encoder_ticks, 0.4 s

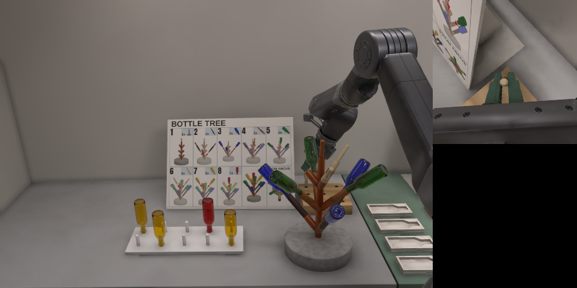R joints 37 61 55 28 43 -57, 649 -423 112, 49 3 -87, 6 -100 0, 9. Torso joints 491. Base. Camera -10 685 712, 64 -67 -37, -73 -68 -5
2466,2747,2676,2366,2540,1397,9,491,0,0,2048

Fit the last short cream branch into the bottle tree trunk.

2466,2737,2675,2361,2550,1404,0,491,0,0,2048
